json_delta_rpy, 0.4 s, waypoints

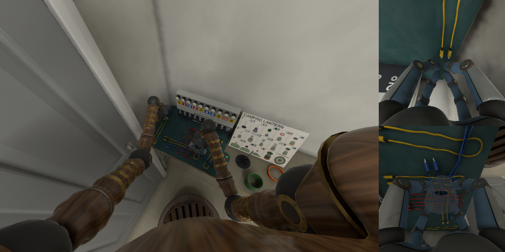R 516 -161 87, 9 11 -99, -15 98 10, 74, tips 0 -48 179, 46 0 178, 0 45 178, -47 0 178. L 876 64 74, 34 -16 -93, -29 92 -27, 19, tips 0 19 179, 19 0 179, 0 -19 179, -19 0 178. Base. Head -10 54. Camera 109 -14 945, 57 -11 -81, -18 -98 0

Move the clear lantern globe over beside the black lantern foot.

{"right": {"position": {"x": -135.7, "y": -92.9, "z": -4.0}, "rotation": {"roll": -0.2, "pitch": 0.5, "yaw": 0.1}, "grip": 0.30, "thumb": {"thumb_x": 0.0, "thumb_y": 10.2, "thumb_z": -3.6}, "index": {"index_x": -14.3, "index_y": -0.2, "index_z": -4.9}, "middle": {"middle_x": 0.1, "middle_y": -13.0, "middle_z": -4.8}, "ring": {"ring_x": 14.8, "ring_y": -0.1, "ring_z": -4.6}}, "left": {"position": {"x": 0.1, "y": -0.3, "z": 0.0}, "index": {"index_x": 0.7, "index_y": 0.0, "index_z": 0.0}, "middle": {"middle_x": 0.0, "middle_y": -0.7, "middle_z": 0.0}, "ring": {"ring_x": -0.3, "ring_y": 0.0, "ring_z": 0.2}}, "head": {"pan": 0.0, "tilt": -0.1}}
